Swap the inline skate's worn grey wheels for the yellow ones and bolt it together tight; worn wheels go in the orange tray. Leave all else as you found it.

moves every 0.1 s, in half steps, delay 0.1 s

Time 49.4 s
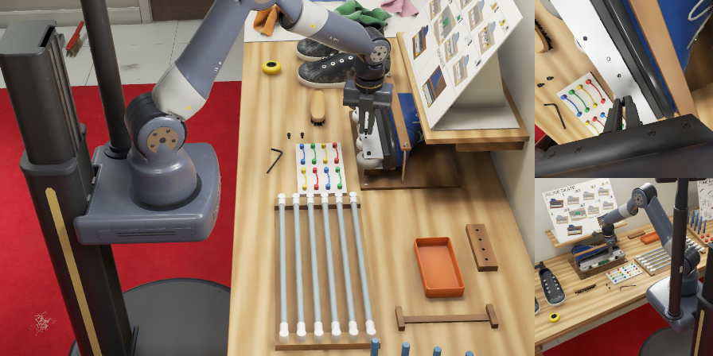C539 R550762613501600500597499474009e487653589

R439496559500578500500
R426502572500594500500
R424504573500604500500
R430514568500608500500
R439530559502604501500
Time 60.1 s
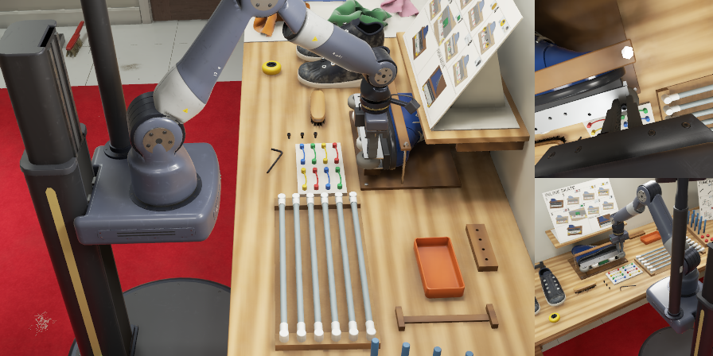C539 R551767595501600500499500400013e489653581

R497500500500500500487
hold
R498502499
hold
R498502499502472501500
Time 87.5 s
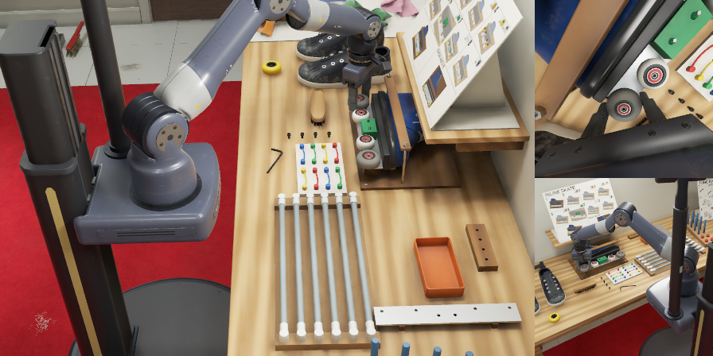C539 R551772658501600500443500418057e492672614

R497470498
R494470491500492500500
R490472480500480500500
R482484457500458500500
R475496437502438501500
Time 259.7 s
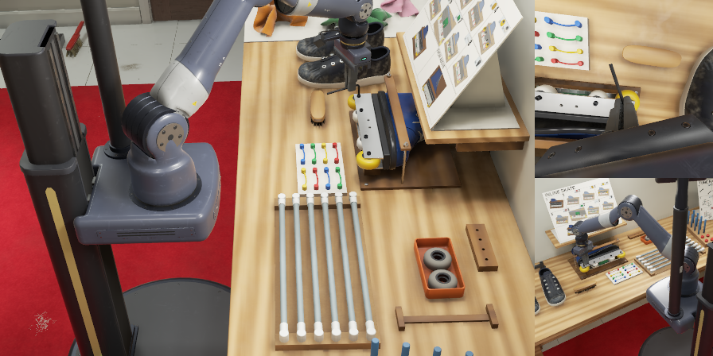C539 R545759656500600500462500592004e486662610

R495502506500536503500
R494502508500542503500
R494502508499542502500
R496502509499544502500
R497502508502544501500
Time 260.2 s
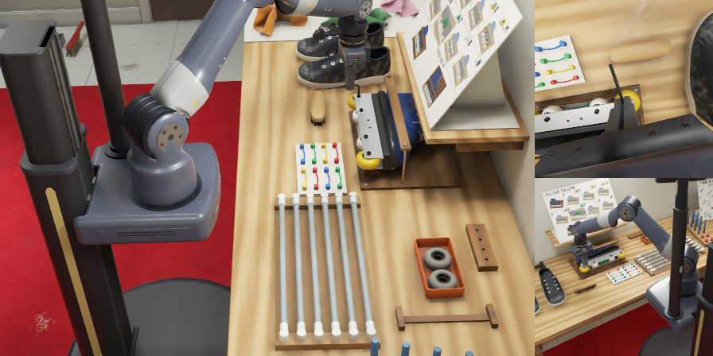C539 R544760658499600500494500600004e486663611

R498502509502544501500
R498502509502544501500
R498502509500546500500
R500502510500546500500
R501502508502544501500
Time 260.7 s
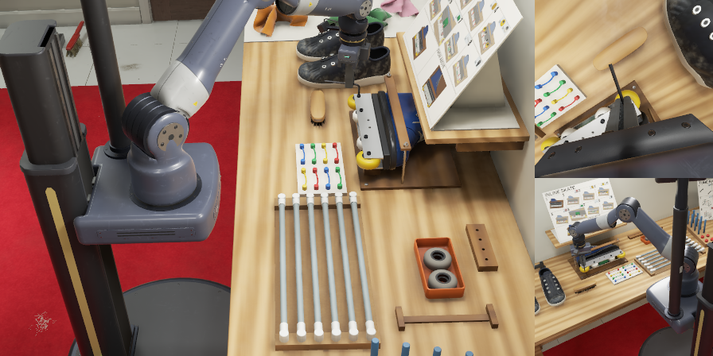C539 R545760660499600501534500594004e486664612

R501502508502544501500
R502502507500546500500
R502502507500546500500
R504502508502552501500
R507502508502556501500
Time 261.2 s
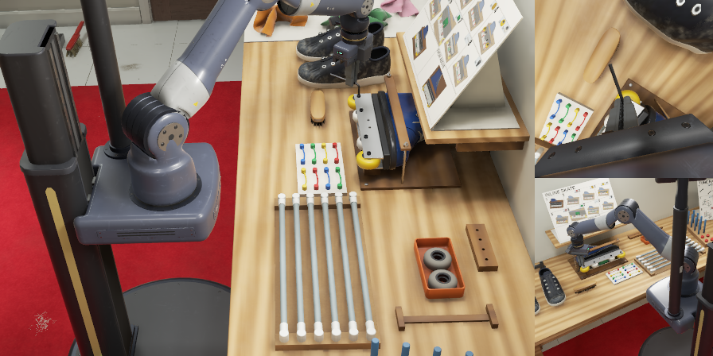C539 R546760663499600501569500572004e487666613

R507502508500558500500
R510502507500560500500
R509502504500560500500
R510502503502558501500
R506502502502544501500
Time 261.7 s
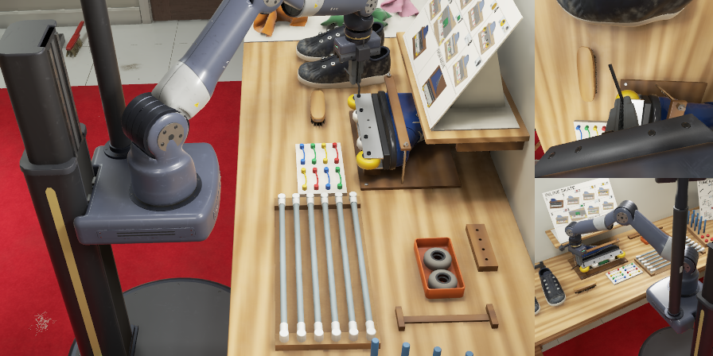C539 R549760664500600502596500527004e488668615

R504502501500530500500
R503502500500524500500
R503502500501522498500
R503502500501522498500
R503502500500524500500
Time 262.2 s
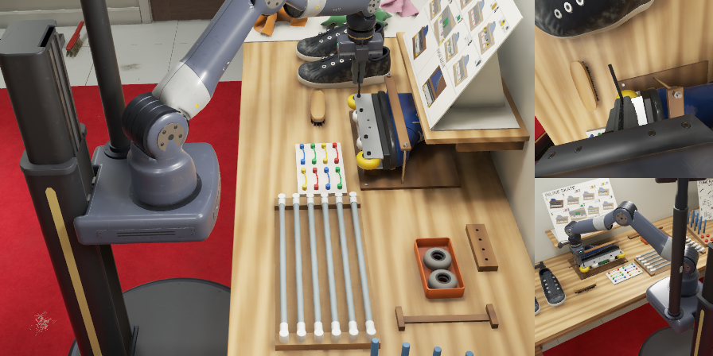C539 R551760665500600502600500503004e489669615

R503502500500524500500
R503502500500522500500
R503502500500522500500
R504502498500522500500
R504502498501522498500
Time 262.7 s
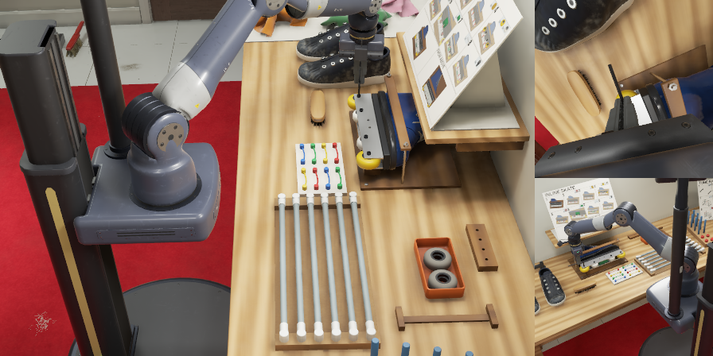C539 R552760665500600502599500485004e490670615

R504502498501524498500
R504502498500524500500
R504502498500524500500
R502502497500522500500
R502502497500522500500
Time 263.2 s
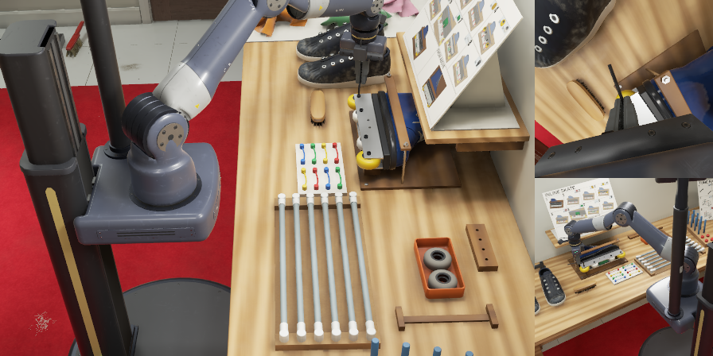C539 R553760664500600502594500467004e491671615

R502502497500524500500
R502502497500522500500
R501502498500516500500
hold
hold
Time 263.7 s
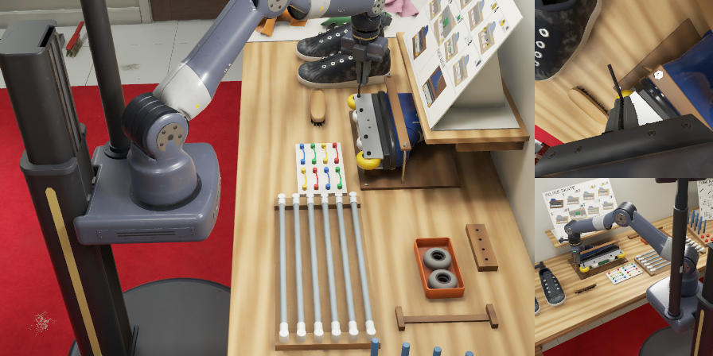C539 R554760664500600502589501454004e491671615

hold
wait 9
R494502501501478498500
R489502502501456498500
R490500503500464500500
R494496501500482500500
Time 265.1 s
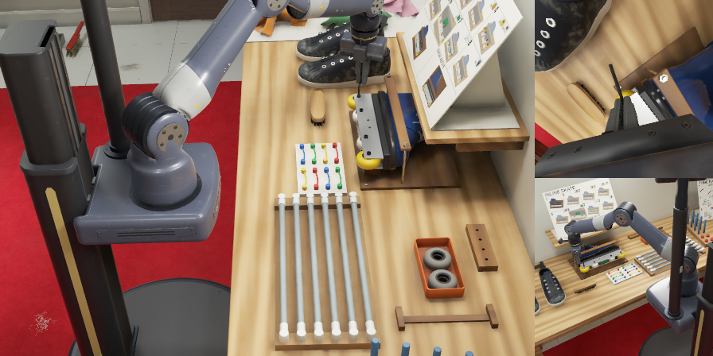C539 R553760664501600502595500469004e490671615

R496492499
R496488499500490500500
R488492499502456501500
R481498496502416501500
R478500489501400498500
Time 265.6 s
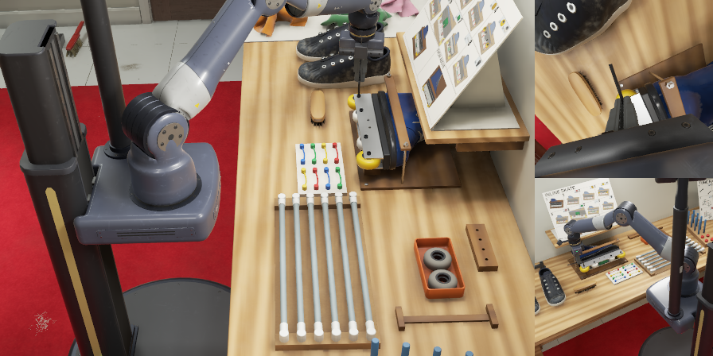C539 R551758665500600502600500491004e490669615

R481502486501396498500
R483500480500396500500
R486500475500396500500
R490500470502396501500
R495500466503394500500
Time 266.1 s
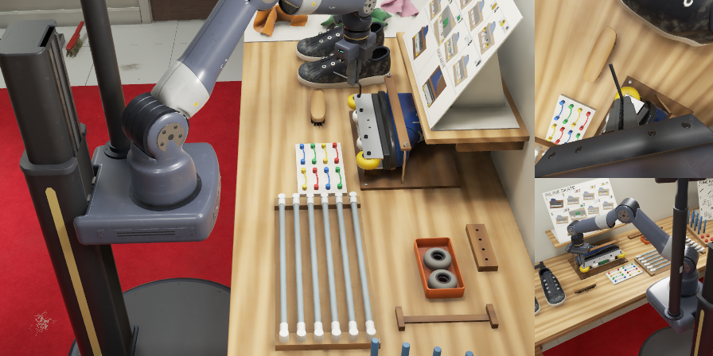C539 R547758661498600501563500577004e487665612

R499500467501394498500
R500500470500400500500
R502500477500422500500
R503502482500448500500
R502502491500474500500
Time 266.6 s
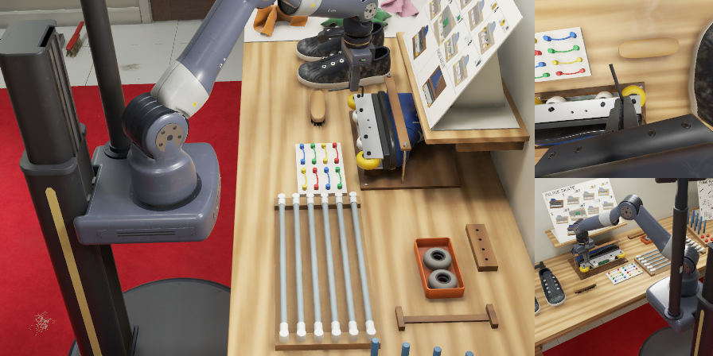C539 R547758653498600500477500597004e487662609

hold
hold
R498500499501500498500
hold
hold
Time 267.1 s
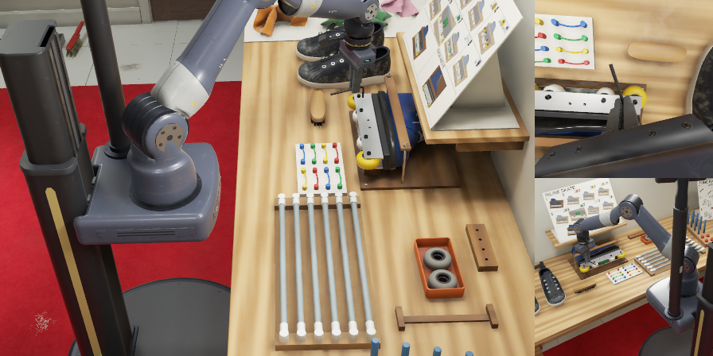C539 R547758652498600500466500594004e487662608

hold
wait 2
R489500512
R482500524
R486500519
R494502505
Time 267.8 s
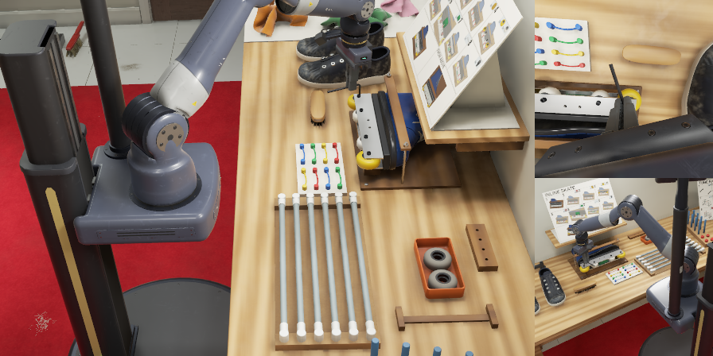C539 R545758655499600500466500594004e486662610

R498504499
R500504497
R500504497
R497504498
R498504499
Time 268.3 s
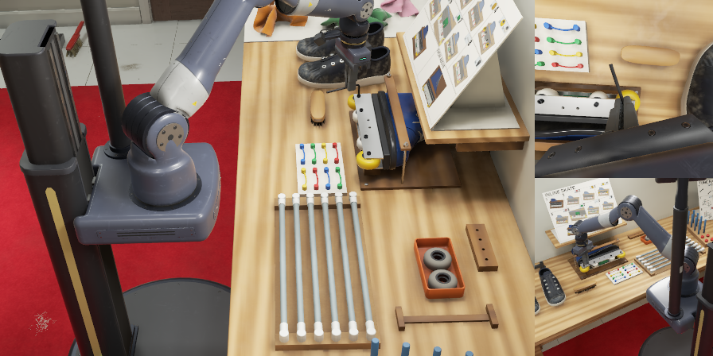C539 R545759656499600500466500594004e486662610

hold
R497504498
R497504498499502502500
R497504500499512502500
R495504504496526502500
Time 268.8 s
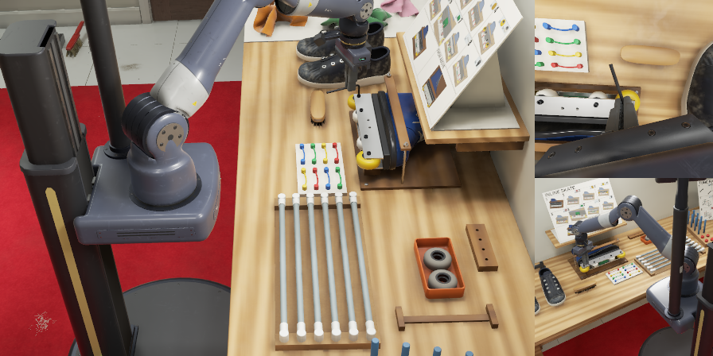C539 R545759656499600500468500595004e486662610

R495504506496540502500
R496502509499546502500
R496500509502550501500
R497500510502552501500
R499500512500554500500
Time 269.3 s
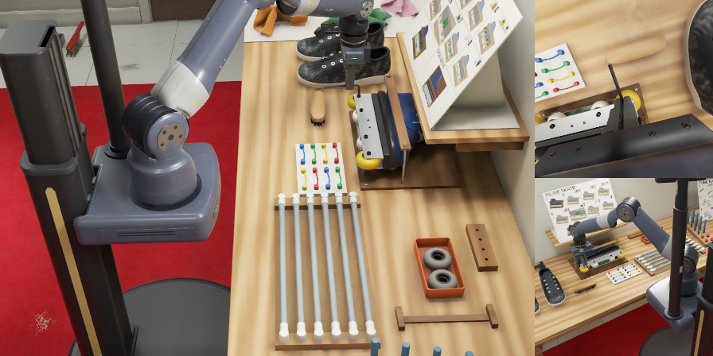C539 R544760658497600499505501600004e486664612

R499500512500554500500
R498500509501542498500
R498500506501530498500
R499500504500524500500
R501500506502522501500
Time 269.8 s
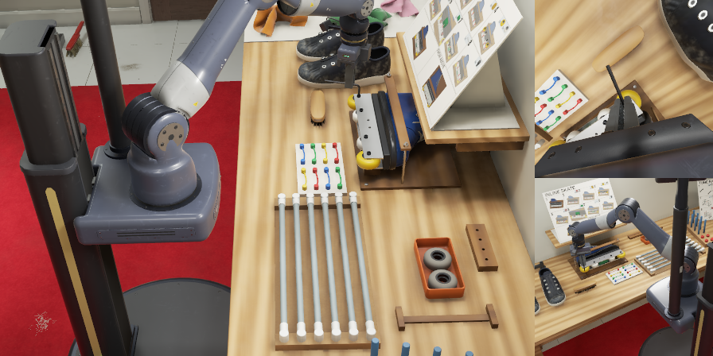C539 R545760660497600500539501592005e487665613

R501500506503522500500
R501500506503522500500
R501500506501522498500
R501500506501522498500
R501500506501522498500
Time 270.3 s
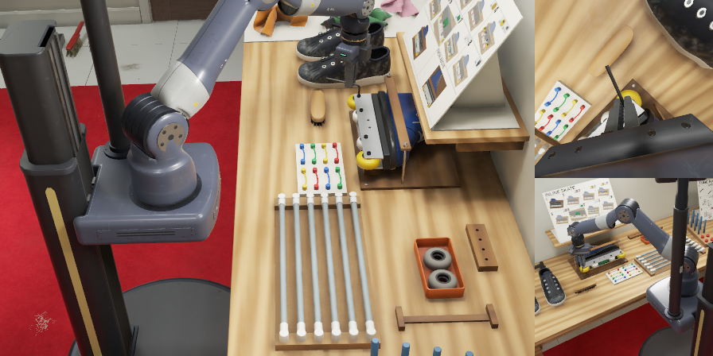C539 R545760661497600500553501585006e487666613

R502500507502524501500
R502500507502524501500
R502500507501524498500
R506500509501536498500
R509500512503550500500
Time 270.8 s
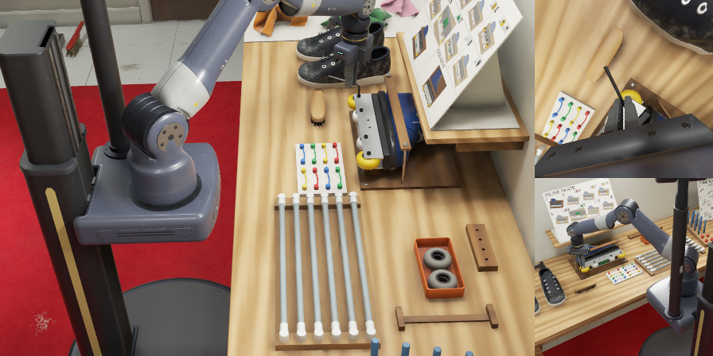C539 R546760662497600500567502574006e487667614

R512500511504556498500
R512500511502558497500
R515500514502558497500
R519500514502556497500
R500502500501480498500
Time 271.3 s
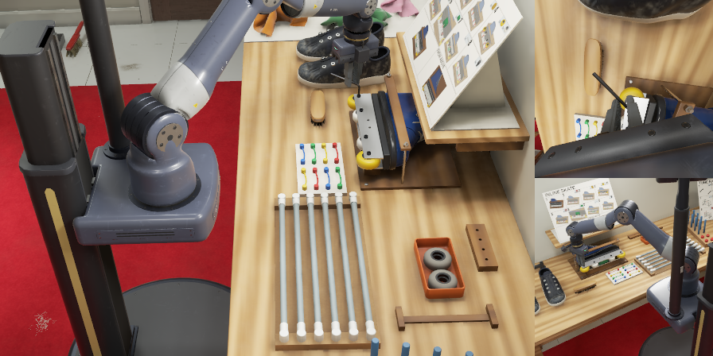C539 R546760662496600500593504536014e489668614

hold
hold
hold
hold
R502502504504480498500
R501502506505454496500
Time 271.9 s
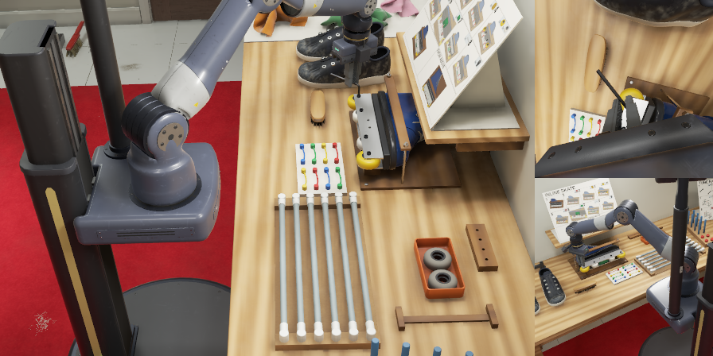C539 R546760662496600500586504550011e488668614

R499502502505444496500
R495502496505446496500
R495502494504466498500
R496500495500484500500
R498494496
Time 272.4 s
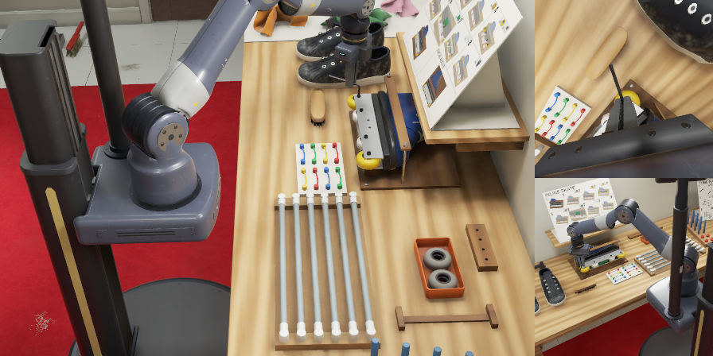C539 R546760662498600501556500583004e487666613

R499490494500494500500
R495488476503462500500
R493492455501426498500
R495496436501412498500
R496500425500412500500
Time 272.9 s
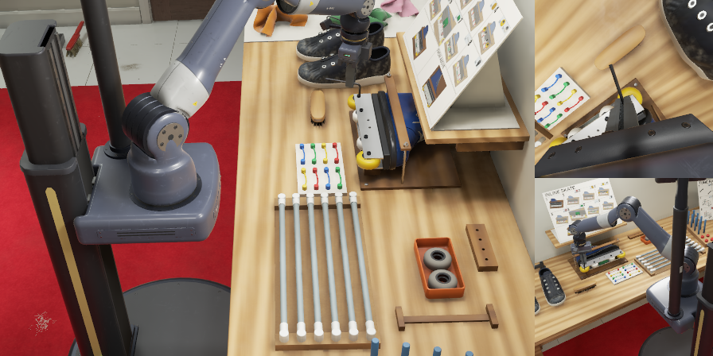C539 R545758657498600500528500596004e486663610

R499504434500432500500
R500506453500454500500
R501504476500478500500
hold
hold
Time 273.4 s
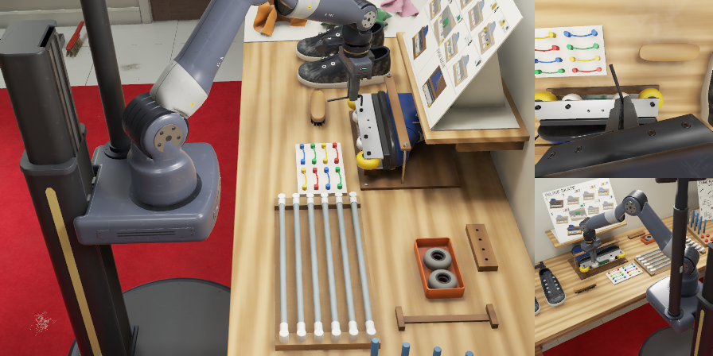C539 R545759643498600499474500597004e485658603

hold
hold
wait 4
R495500486
R493500475
hold
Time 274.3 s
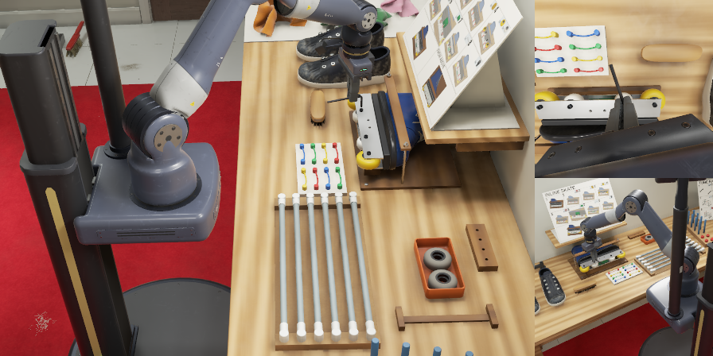C539 R544759641498600499474500597004e485657603

R498500493
R497504498
R498506499
hold
R498504499
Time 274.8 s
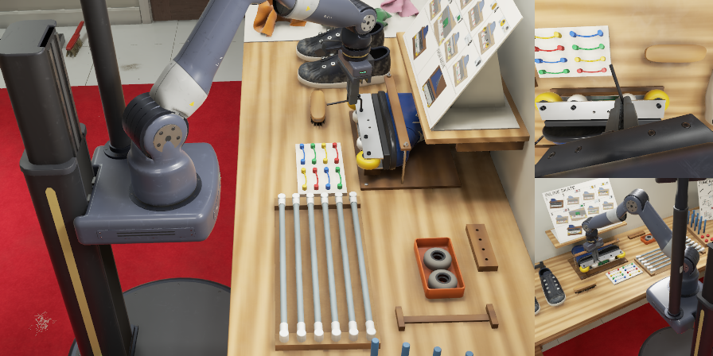C539 R544759640498600499474500597004e485656602

R498504499500498500500
R497506498
R497506498500500500500
R498506499500502500500
R497506500500514503500
R496506505500528503500
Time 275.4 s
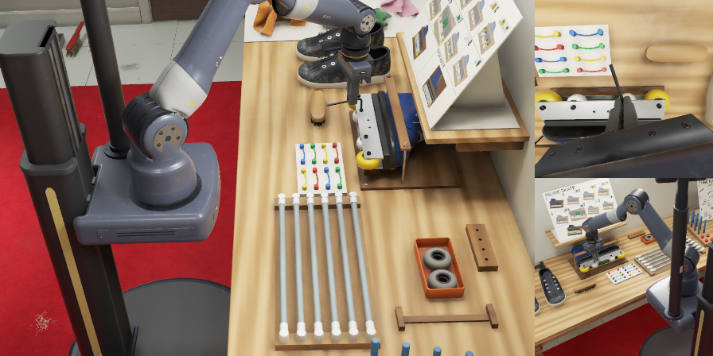C539 R544759640499600499474501597004e485656602

R497504508500538503500
R497502508500542503500
R498502509502542501500
R498502509500542500500
R500502507500542500500
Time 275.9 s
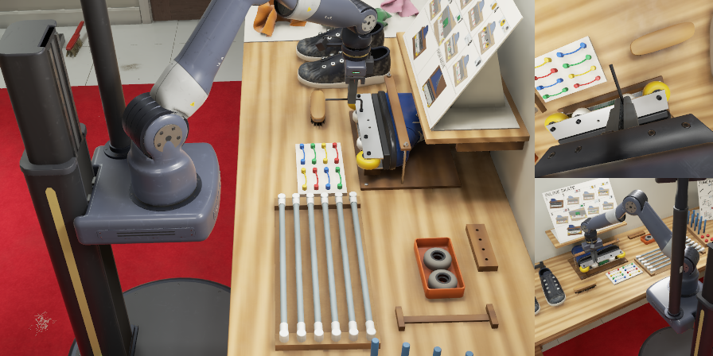C539 R544760642497600500508500600004e485658603

R500502507500544500500
R501502508502544501500
R501502508502542501500
R502502507500542500500
R502502507500542500500
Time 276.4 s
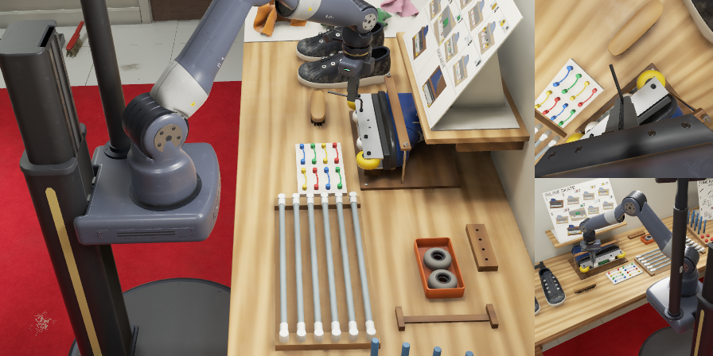C539 R545760645497600501548500588004e486658604

R504502508502542501500
R505500506502544501500
R507502508501550498500
R510502507501558498500
R511500506500562500500
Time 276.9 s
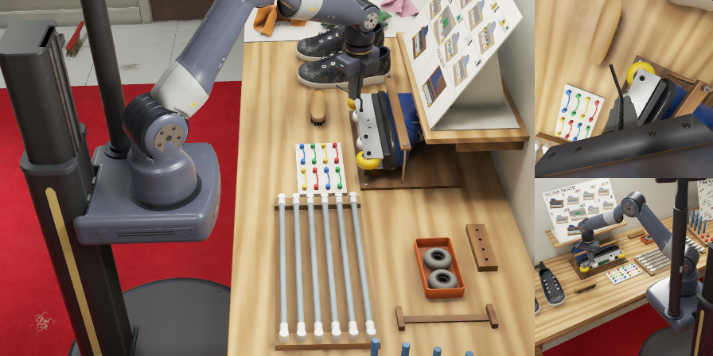C539 R547760647499600502580500559004e487660605

R512500504500564500500
R513500502501564498500
R513500502501564498500
R513500500501564498500
R514500498500566500500
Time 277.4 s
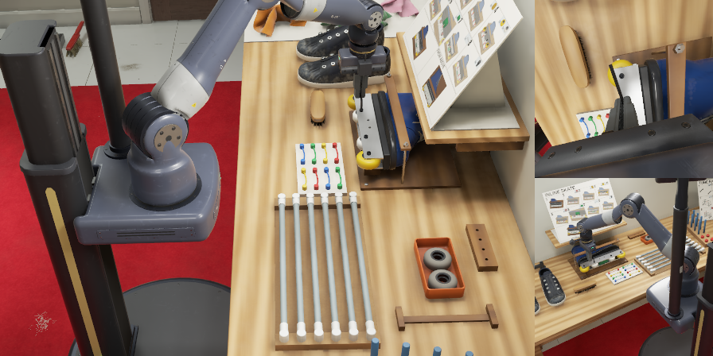C539 R550760648500600503600500504004e488662606

R514500495500566500500
R512500494500562497500
R508500496500540497500
hold
hold
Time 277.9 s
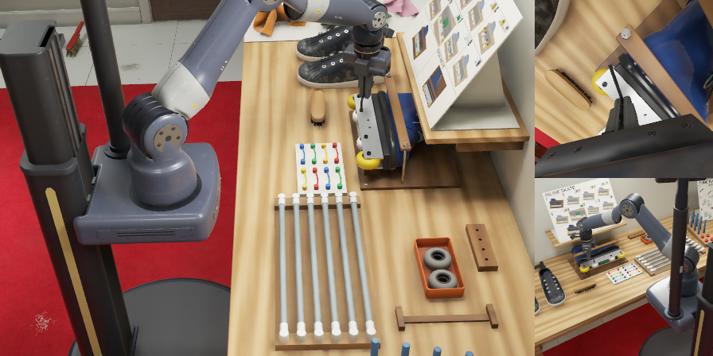C539 R554760647502600503589499454004e489663605

hold
hold
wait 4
R494500501500480500500
R490500503500462500500
R492500501500468500500
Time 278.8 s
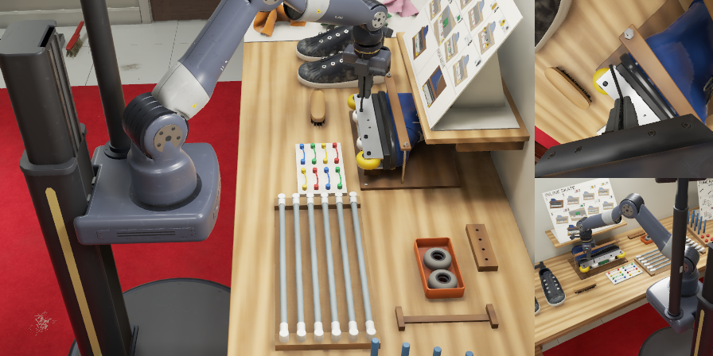C539 R553760647502600503593499463004e489662605

R494498501500484500500
R497494500502492501500
R496490499502490501500
R488492499501456498500
R478498499501416498500
